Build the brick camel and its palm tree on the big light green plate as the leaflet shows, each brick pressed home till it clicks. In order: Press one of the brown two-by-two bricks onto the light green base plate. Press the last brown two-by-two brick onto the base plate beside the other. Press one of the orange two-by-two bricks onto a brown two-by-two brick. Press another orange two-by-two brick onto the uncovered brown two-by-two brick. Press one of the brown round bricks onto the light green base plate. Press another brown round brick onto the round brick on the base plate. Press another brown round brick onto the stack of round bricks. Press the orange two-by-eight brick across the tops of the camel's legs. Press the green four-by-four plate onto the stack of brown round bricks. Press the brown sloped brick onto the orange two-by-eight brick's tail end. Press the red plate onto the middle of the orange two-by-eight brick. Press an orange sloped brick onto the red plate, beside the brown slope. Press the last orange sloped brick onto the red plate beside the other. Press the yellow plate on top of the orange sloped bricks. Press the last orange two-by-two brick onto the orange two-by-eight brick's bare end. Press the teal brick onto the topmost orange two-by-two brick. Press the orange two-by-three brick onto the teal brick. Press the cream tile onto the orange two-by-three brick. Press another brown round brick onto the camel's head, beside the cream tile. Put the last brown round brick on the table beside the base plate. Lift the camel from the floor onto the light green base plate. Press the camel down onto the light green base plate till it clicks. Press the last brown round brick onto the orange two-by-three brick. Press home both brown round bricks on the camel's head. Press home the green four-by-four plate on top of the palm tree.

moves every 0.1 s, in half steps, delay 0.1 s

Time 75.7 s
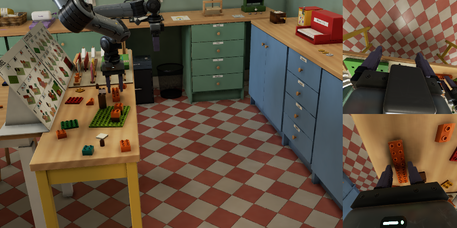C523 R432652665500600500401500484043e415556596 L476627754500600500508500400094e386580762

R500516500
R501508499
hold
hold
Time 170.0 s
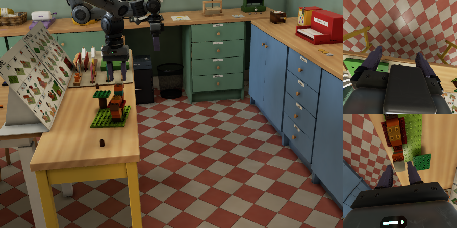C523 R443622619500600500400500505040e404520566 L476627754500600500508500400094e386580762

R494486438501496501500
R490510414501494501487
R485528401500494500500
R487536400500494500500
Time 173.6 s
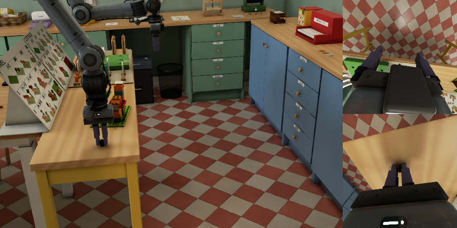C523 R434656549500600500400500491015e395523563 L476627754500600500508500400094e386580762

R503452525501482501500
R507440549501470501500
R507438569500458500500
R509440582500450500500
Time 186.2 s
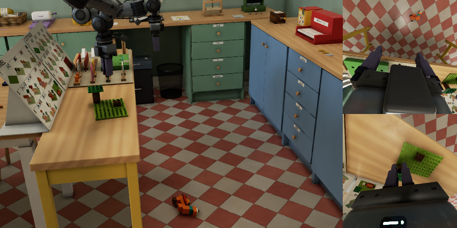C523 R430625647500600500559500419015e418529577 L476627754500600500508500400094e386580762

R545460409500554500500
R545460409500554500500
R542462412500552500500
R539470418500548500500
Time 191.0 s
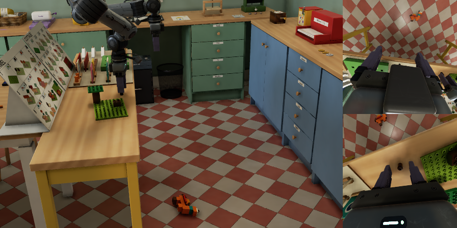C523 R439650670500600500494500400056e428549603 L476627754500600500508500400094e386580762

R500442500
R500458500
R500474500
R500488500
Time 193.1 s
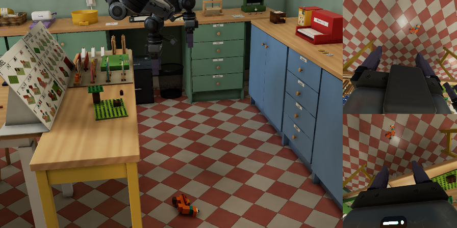C523 R481637684500600500488500401064e468544616 L523627766500600500502500400094e434580779

B564523489
B565524488
B566524488
B566524488
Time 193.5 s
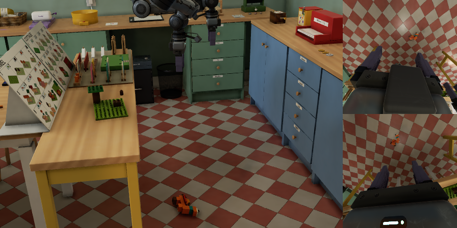C523 R509637692500600500485500401064e493544624 L554627772500600500498500400094e465580789

B566524488
B566523488
B565523488
B563523489
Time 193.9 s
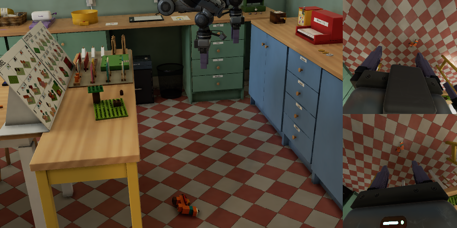C523 R541637700500600500481500402064e526544633 L589627778500600500494500400094e505580799

B561522489
B558521490
B555520490
B552519491
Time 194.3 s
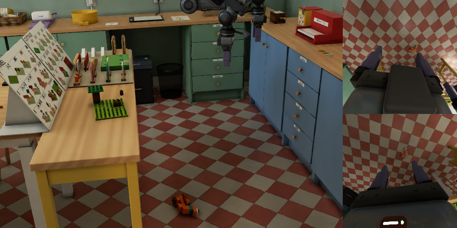C523 R567637705500600500478500403064e549544639 L618627782500600500491500400094e534580806

B548517491
B544516492
B539514493
B534512494
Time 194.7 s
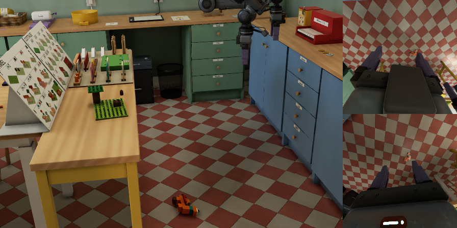C523 R587637709500600500475500403064e567544643 L641627784500600500488500401094e556580810

B529510495
B523509496
B517507497
B512504497
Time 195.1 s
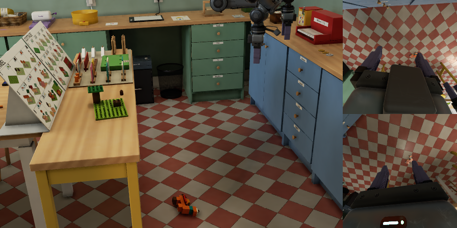C523 R599637710500600500474500404064e575544645 L653627785500600500487500401094e566580812

B506502498
hold
hold
hold
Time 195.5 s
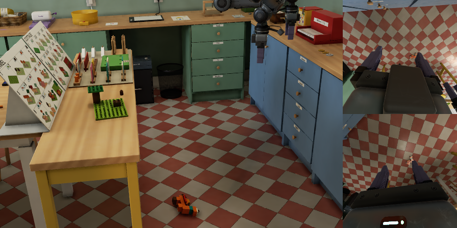C523 R601637711500600500473500404064e578544645 L656627785500600500486500401094e569580812

hold
hold
hold
hold
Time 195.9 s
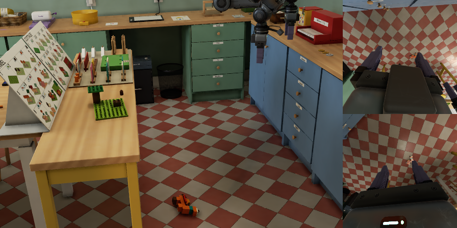C523 R601637711500600500473500404064e578544645 L656627785500600500486500401094e569580812

R501500501
R507502507501504499500
R514506517504512496500e494514509
R524512527507522493500e490524513
R536516535508530491500e487532518
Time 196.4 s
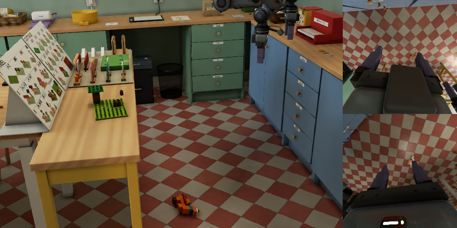C523 R603637712501600501469502405064e577546646 L656627785500600500486500401094e569580812

R543518542510538490500e483540526
R548522545511548489500e476546530
R551528539511558489500e469552534
R548536528511568491500e461554537
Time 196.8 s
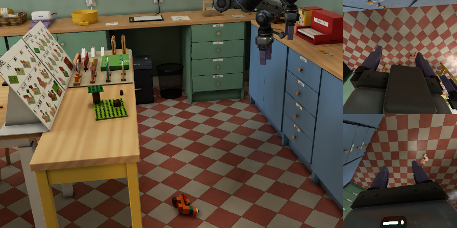C523 R612642721509599507443511419064e574554651 L656627785500600500486500401094e569580812

R540544514510576496500e452556540
R527554498506582500500e444558546
R508566480503588506500e437558547
R481578462499594510500e428554547
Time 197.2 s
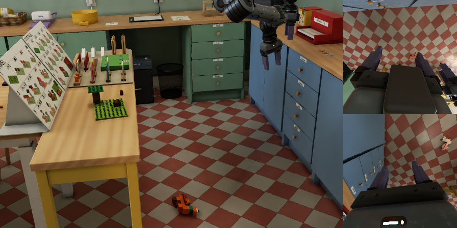C523 R621651725516599506408517464064e564567661 L656627785500600500486500401094e569580812

R450590445493596516500e421548548
R415596435489594523500e418540548
R379598434485592530500e417534547
R350594436479588535500e417526547
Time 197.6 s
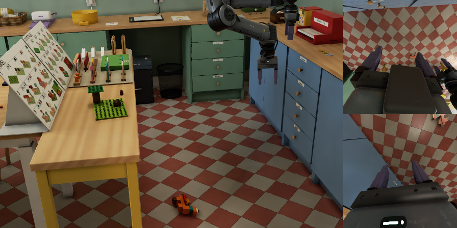C523 R611671714502600494406504534064e547578672 L656627785500600500486500401094e569580812

R326584443476580538500e420518544
R310568453475572540500e421512540
R310550464473564538500e428508536
R320534477475554537500e437502533
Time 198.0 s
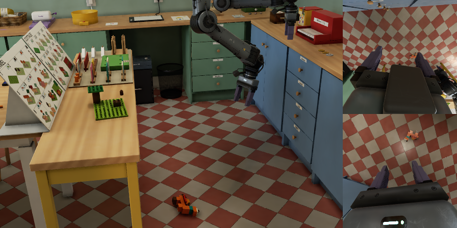C523 R568691700462592486450493587064e525583684 L656627785500600500486500401094e569580812

R340520488479544535500
R367510495483534528500
R402502496487524521500
R439500499492514514500
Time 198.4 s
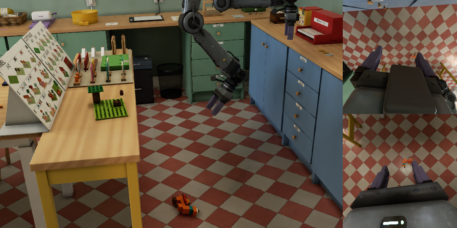C523 R535695698438577489481498598064e516582689 L656627785500600500486500401094e569580812

R475500500496506507500
R494500500
hold
hold
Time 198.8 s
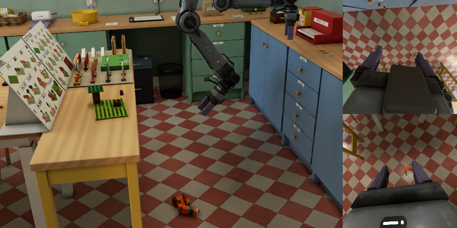C523 R529695698433574490486500599064e515582690 L656627785500600500486500401094e569580812

hold
R503504500 L500504500
R501510499e500510500 L500510500e500510500
R500516500e494520500 L500516500e500520500
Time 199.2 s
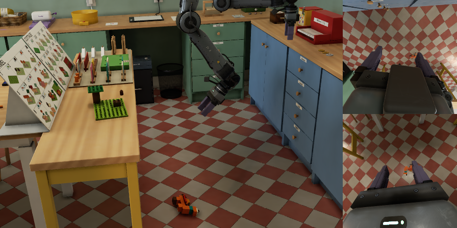C523 R529695698434574490486500599064e515582690 L656628785500600500486500401094e569580812

R499522501e494526500 L500522500e500526500
R500528500e497528500 L500528500e500528500
R500534500e500534500 L500534500e500534500
R500540500e501538499 L500540500e500538500
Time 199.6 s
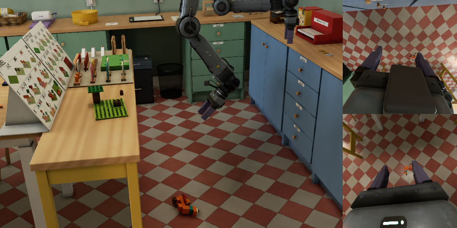C523 R529701698434574490486500599064e515587690 L656634785500600500486500401094e569585812

R500544500e506540500 L500546500e500540500
R500550500e511542500 L500550500e500540500
R501546501e508542500 L500546500e500540500
R501538501e500540500 L500538500e500540500
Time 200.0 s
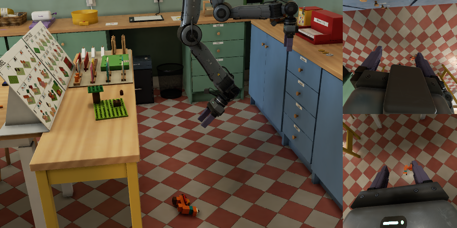C523 R529712698433574490486501599064e517597690 L656644785500600500486500401094e569594812

R500540500e499540501 L500538500e500540500
R499542499e500540500 L500540500e500540500
R500540500e500540500 L500540500e500540500
R500536500e496540499 L500538500e500540500
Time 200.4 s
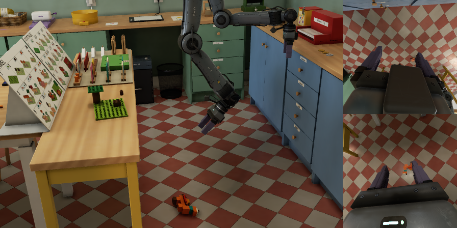C523 R529722698433574490486500599064e517608690 L656654785500600500486500401094e569605812

R500538500e497540500 L500538500e500540500
R499542499e501540501 L500540500e500540500
R500540500e500540500 L500540500e500540500
R501540501e500540500 L500542500e500540500
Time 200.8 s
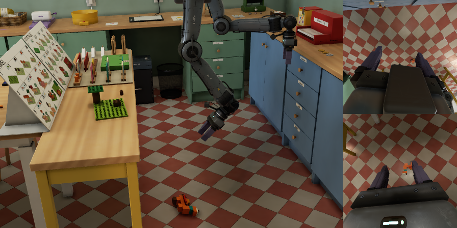C523 R529730698433574490486500599064e517615690 L656662785500600500486500401094e569612812

R500540500e500540500 L500540500e500540500
R500538500e499540499 L500538500e500540500
R500538500e497540500 L500536500e500540500
R500542500e500540500 L500540500e500540500
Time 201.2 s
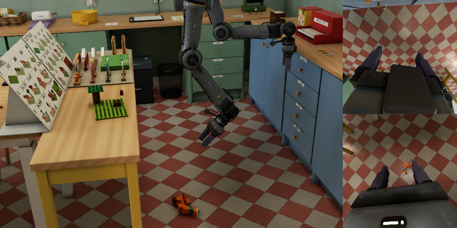C523 R529740698434574490486500599064e517626690 L656672785500600500486500401094e569623812

R500542500e500540500 L500542500e500540500
R500538500e499540499 L500540500e500540500
R500538500e497540500 L500538500e500540500
R500542500e501540501 L500542500e500540500
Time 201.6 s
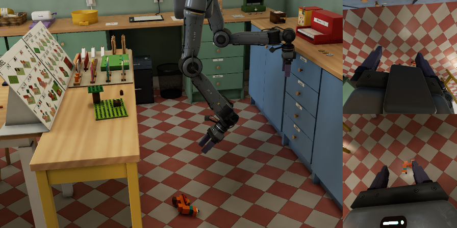C523 R529748698434574490486500599064e517633690 L656680785500600500486500401094e569630812

R499540501e503540500 L500542500e500540500
R500538500e499540499 L500538500e500540500
R501540499e500540500 L500540500e500540500
R500540500e500540500 L500540500e500540500
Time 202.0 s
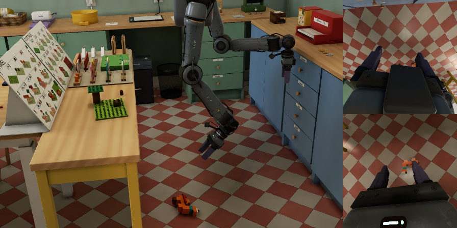C523 R529757698433574490486500599064e517642690 L656689785500600500486500401094e569639812

R500540500e500540500 L500540500e500540500
R500540500e497540500 L500538500e500540500
R500540500e499540501 L500538500e500540500
R500540500e500540500 L500540500e500540500
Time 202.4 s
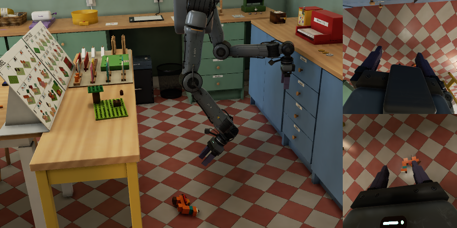C523 R529766698434574490486500599064e517651690 L656698785500600500486500401094e569648812

R500540500e500540500 L500540500e500540500
R500538500e499540499 L500538500e500540500
R500540500e500540500 L500540500e500540500
R500540500e500540500 L500542500e500540500
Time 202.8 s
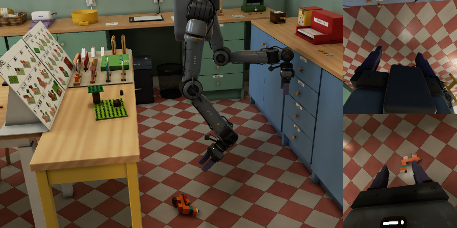C523 R529776698433574490486500599064e517662690 L656708785500600500486500401094e569660812

R500540500e500540500 L500540500e500540500
R500540500e500540500 L500540500e500540500
R500538500e497540500 L500538500e500540500
R500540500e500540500 L500540500e500540500
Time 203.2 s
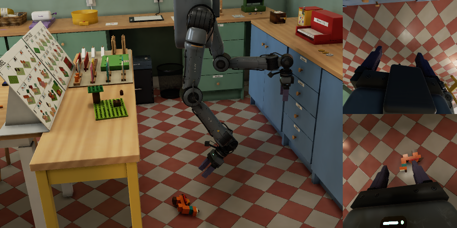C523 R529784698433574490486500599064e517669690 L656716785500600500486500401094e569666812

R500540500e500540500 L500538500e500540500
R500534500e494538500 L500534500e500540500
R500528500e486538500 L500528500e500540500
R500522500e492528500 L500522500e500530500
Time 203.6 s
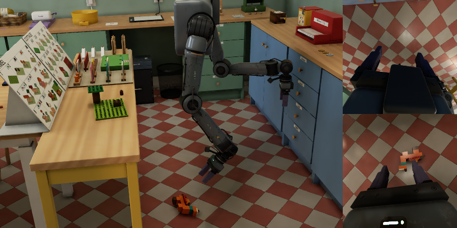C523 R529792698434574490486500599064e516678690 L656724785500600500486500401094e569675812

R500514500e497516500 L500516500e500516500
R500508500e500508500 L501508499e500508500
hold
L500502500
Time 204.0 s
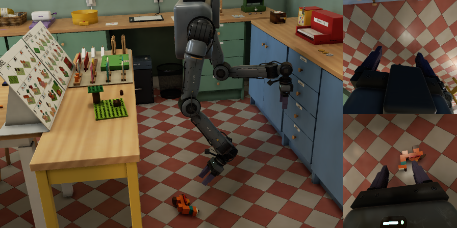C523 R529794698434574490486500599064e514682690 L656727785500600500486500401094e569680812

hold
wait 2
R500504500 L500502500
R500514500e503512500 L500512500e500512500
R500526500e500526500 L500528500e500526500
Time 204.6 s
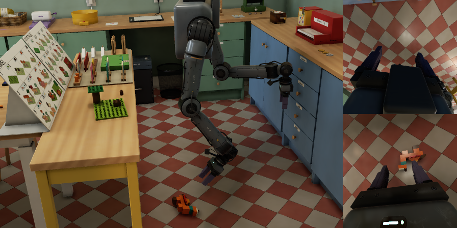C523 R529795698434574490486500599064e515682690 L656727785500600500486500401094e569680812

R500538500e503538500 L500540500e500536500
R500550500e511542500 L500550500e500540500
R500550500e508542500 L500548500e499542499
R501544501e503542500 L500544500e499542499
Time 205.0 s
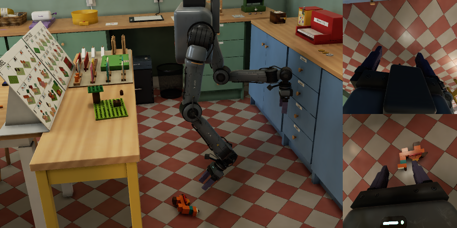C523 R529805698433574490486500599064e517692690 L656737785500600500486500401094e569690812

R500540500e497540500 L500540500e500542500
R500540500e497540500 L500540500e500540500
R499538499e497540500 L500538500e500540500
R500540500e500540500 L500540500e500540500
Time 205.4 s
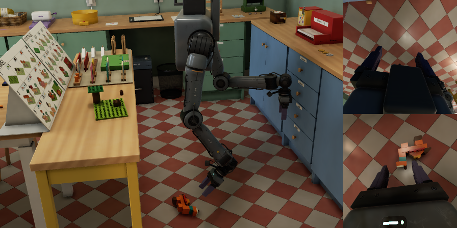C523 R529814698433574490486500599064e516701690 L656747785500600500486500401094e569699812

R500540500e500540500 L500538500e500540500
R501530501e492538500 L500530500e501540501
R500516500e486526500 L500516500e501528501
hold
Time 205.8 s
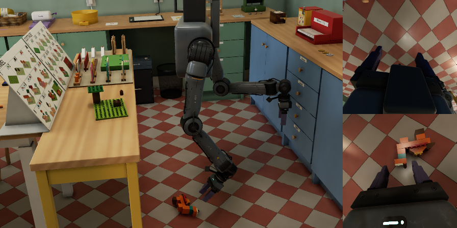C523 R529821698434574490486500599064e516708690 L656753785500600500486500401094e569706812

hold
hold
hold
R500502503500500500512
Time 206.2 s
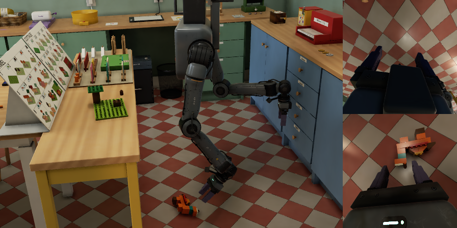C523 R529822698434574490486500599064e515709690 L656754785500600500486500401094e569707812

R489504509
R476506519499500499500
R458512534500500497500
R444516546500500497500
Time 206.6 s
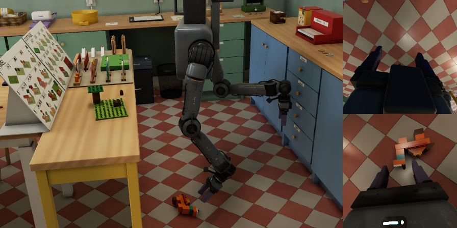C523 R526823701434575490486501599076e512709691 L656754785500600500486500401094e569707812

R438518551500500497500
R441516551500500497500
R456512538500500497500
R473508524500500497500
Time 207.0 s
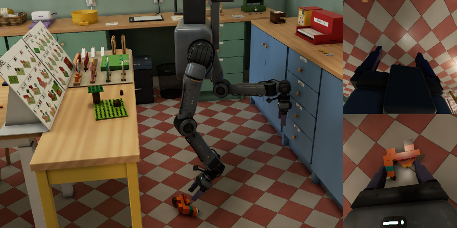C523 R512826711436576490486501599076e508708693 L655754785500600500486500401094e569707812

R489504509
R499502501
hold
hold
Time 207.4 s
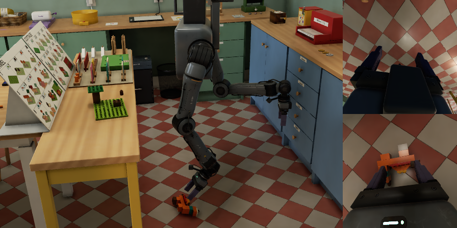C523 R510827713436576490486502599076e507708694 L656754785500600500486500401094e569707812

R494506500
R490512499
R483520497501502501500
R479526496
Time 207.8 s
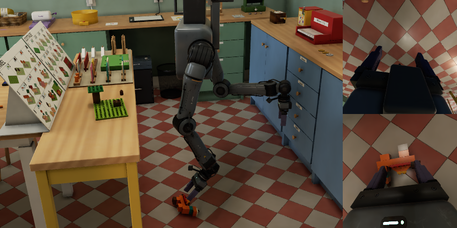C523 R509828713436576490486502599076e508708694 L656754785500600500486500401094e569707812

R483522497503500500500
R490514499
R493508499
hold
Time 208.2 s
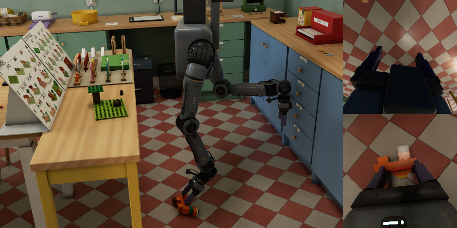C523 R505833713436576491486500599076e512709695 L656754785500600500486500401094e569707812

hold
R500500500500500500474
R500500500
hold
hold
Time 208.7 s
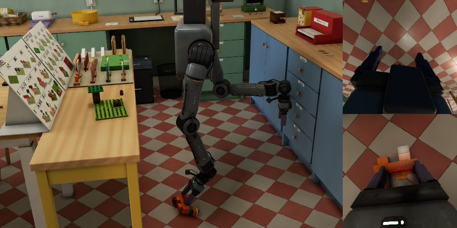C523 R505833713436576491486500599072e512709695 L656754785500600500486500401094e569707812

hold
hold
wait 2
R500494500
R500488500
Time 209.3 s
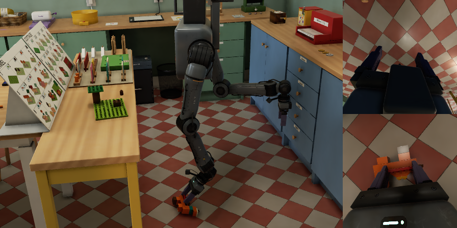C523 R505833713436576491486500599063e512709695 L656754785500600500486500401094e569707812

R497476500
R499466499
R499462499
R499464499
